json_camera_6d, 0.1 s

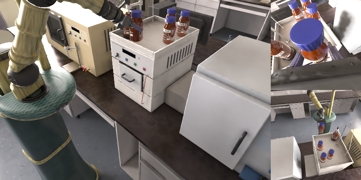R 5 -324 969, 69 16 70, 53 55 -65, 66. Camera 951, -1 -76 -65
{"arm": {"position": [0.005, -0.324, 0.969], "rotation": [0.490, -0.821, -0.292, 0.530, 0.547, -0.648], "gripper": 0.066}}

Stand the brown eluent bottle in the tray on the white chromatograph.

{"arm": {"position": [0.018, -0.329, 0.975], "rotation": [0.488, -0.821, -0.294, 0.530, 0.547, -0.648], "gripper": 0.056}}
